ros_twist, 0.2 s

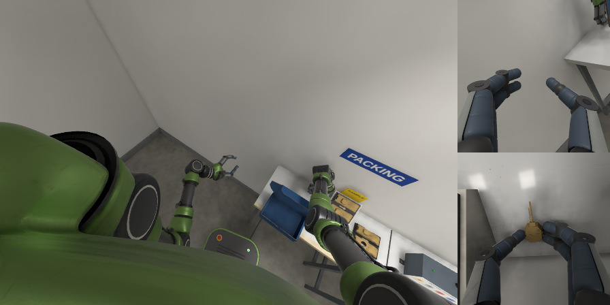R 567 -378 18, 0 0 -100, 24 97 0, 27, tips 0 -22 146, 12 23 147, -12 21 147. L 500 140 200, 81 -57 -15, -49 -50 -71, 40, tips 0 29 146, 12 -28 146, -12 -28 146. Base. Camera 99 24 964, 50 19 -84, 35 -94 0

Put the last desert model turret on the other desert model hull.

right_twist: {linear: {x: 0.000, y: 0.000, z: 0.000}, angular: {x: 0.00, y: 0.00, z: 0.00}}
right_gripper: {position: 0.019}
right_thumb: {thumb_x: 0.000, thumb_y: 0.009, thumb_z: 0.000}
right_index: {index_x: 0.000, index_y: -0.014, index_z: 0.000}
right_middle: {middle_x: 0.000, middle_y: -0.003, middle_z: -0.002}
left_twist: {linear: {x: 0.000, y: 0.000, z: 0.000}, angular: {x: 0.00, y: 0.00, z: 0.00}}
left_gripper: {position: 0.040}
left_thumb: {thumb_x: 0.000, thumb_y: 0.000, thumb_z: 0.000}
left_index: {index_x: 0.000, index_y: 0.000, index_z: 0.000}
left_middle: {middle_x: 0.000, middle_y: 0.000, middle_z: 0.000}
cmd_vel: {linear: {x: 0.000, y: 0.000}, angular: {z: 0.00}}
